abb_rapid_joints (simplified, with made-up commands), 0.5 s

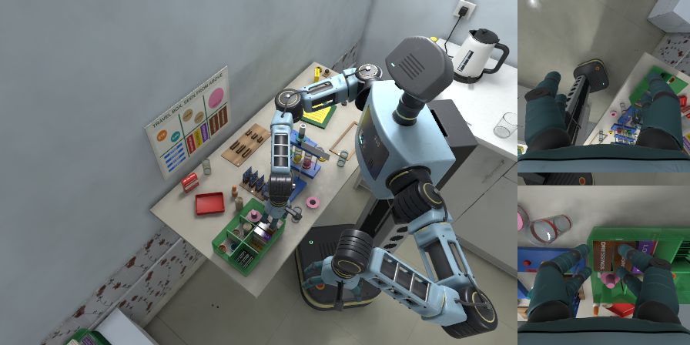R joints 78 -1 -93 80 -101 86 -145, 412 91 97, 0 -2 -100, 69 72 -1, 37, tips 19 -26 131, 19 27 131, -19 26 131, -19 -27 131. L joints 115 96 -87 123 -76 115 10, 322 400 319, 0 -1 -100, 94 -34 0, 112, tips 19 66 131, 19 -66 131, -19 -66 131, -19 66 131. Torso joints 821. Base. Camera 548 645 1190, -7 -57 -82, -99 11 1
T_ROB_R: MoveAbsJ [78.4,-1.3,-92.8,79.6,-101.4,86.5,-144.6], v10, fine, tool0;
T_ROB_R: g_MoveTo 36.9;
T_ROB_R: Set_thumb [19.0,-26.4,131.1];
T_ROB_R: Set_index [18.6,26.8,131.4];
T_ROB_R: Set_middle [-18.6,26.4,131.0];
T_ROB_R: Set_ring [-18.6,-26.7,131.1];
T_ROB_L: MoveAbsJ [115.0,95.8,-86.6,122.6,-75.5,114.8,9.9], v10, fine, tool0;
T_ROB_L: g_MoveTo 111.7;
T_ROB_L: Set_thumb [18.6,66.1,131.0];
T_ROB_L: Set_index [18.6,-66.1,131.0];
T_ROB_L: Set_middle [-18.6,-66.1,131.0];
T_ROB_L: Set_ring [-18.6,66.1,131.0];
Set_torso [821.1];
Set_base [0.0,0.0,0.0];

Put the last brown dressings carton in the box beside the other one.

T_ROB_R: MoveAbsJ [79.3,-1.1,-92.0,80.2,-100.7,87.4,-144.3], v30, fine, tool0;
T_ROB_R: g_MoveTo 37.2;
T_ROB_R: Set_thumb [19.0,-25.8,131.0];
T_ROB_R: Set_index [18.6,26.3,131.3];
T_ROB_R: Set_middle [-18.6,26.0,130.9];
T_ROB_R: Set_ring [-18.6,-26.2,131.0];
